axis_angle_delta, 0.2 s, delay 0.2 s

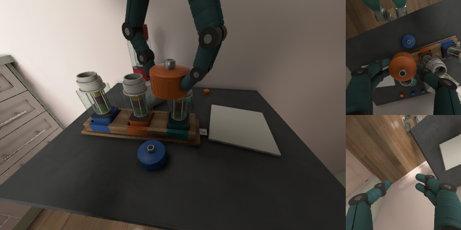R 415 -373 230, 2 3 -100, 35 94 4, 51, tips 0 -35 145, 12 34 147, -12 34 146. L 341 90 187, 0 -1 -100, 16 99 -1, 48, tips 0 32 145, 12 -32 147, -12 -32 146. Base. Head 20 40. Camera 188 29 244, 72 26 -64, 34 -94 0

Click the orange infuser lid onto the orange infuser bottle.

right position: 0.0 0.0 0.0; rotation: -0.98 0.18 -0.01 0.1; gripper: 5.2; thumb: 0.0 0.0 0.0; index: 0.0 0.1 0.0; middle: 0.0 0.0 0.0
left position: 3.1 8.2 2.8; rotation: 0.89 0.46 0.04 0.3; gripper: 3.3; thumb: 0.0 -2.8 -1.0; index: 0.0 2.4 -0.6; middle: 0.0 2.3 -0.6
base: 0.0 0.0 0.0
